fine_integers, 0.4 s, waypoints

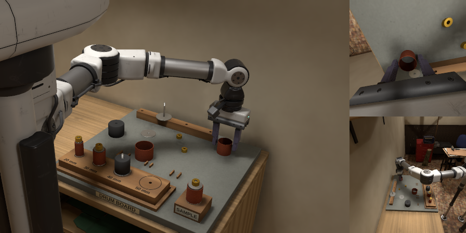R 815 -192 856, 0 0 -100, 1 100 0, 53. Base. Camera -163 -486 1455, 80 38 -46, 46 -89 7
81542,-19232,85592,-147,-31403,54,5283,0,0,0

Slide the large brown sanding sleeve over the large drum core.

81542,-19232,85292,-144,-31405,59,5283,-16,-8,0
